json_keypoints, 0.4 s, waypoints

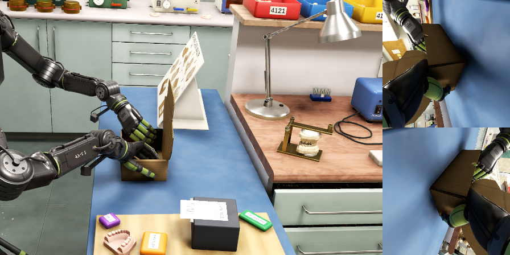R 551 -115 24, 77 -11 -63, 3 99 -13, 5, tips 12 35 123, 21 56 124, 3 54 125, -12 53 121, -28 55 109. L 552 89 28, 76 -1 -65, 1 100 -1, 6, tips 11 -34 122, 21 -55 123, 4 -55 124, -13 -54 121, -27 -57 109. Base. Camera 456 -1359 778, 15 89 -43, 99 -13 8
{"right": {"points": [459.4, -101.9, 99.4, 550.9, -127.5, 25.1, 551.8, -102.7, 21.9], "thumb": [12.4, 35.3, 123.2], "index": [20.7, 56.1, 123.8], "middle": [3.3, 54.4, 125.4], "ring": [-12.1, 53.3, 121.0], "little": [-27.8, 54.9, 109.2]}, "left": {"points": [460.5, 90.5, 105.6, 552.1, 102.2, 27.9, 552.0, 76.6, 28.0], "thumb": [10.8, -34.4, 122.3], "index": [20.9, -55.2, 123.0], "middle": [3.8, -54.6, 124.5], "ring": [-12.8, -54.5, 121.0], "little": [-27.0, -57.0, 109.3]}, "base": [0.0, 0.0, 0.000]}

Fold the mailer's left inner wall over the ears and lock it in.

{"right": {"points": [456.5, -104.2, 88.3, 548.7, -126.5, 14.1, 549.2, -106.6, 11.5], "thumb": [18.1, 52.1, 117.2], "index": [20.3, 51.3, 121.7], "middle": [4.2, 48.3, 122.4], "ring": [-11.7, 52.6, 121.1]}, "left": {"points": [458.3, 90.1, 82.1, 550.1, 99.7, 4.8, 549.6, 79.7, 4.3], "thumb": [17.8, -58.8, 112.5], "index": [20.5, -49.4, 120.4], "middle": [4.5, -47.6, 121.1], "ring": [-12.3, -51.6, 119.8], "little": [-27.0, -57.7, 109.3]}}
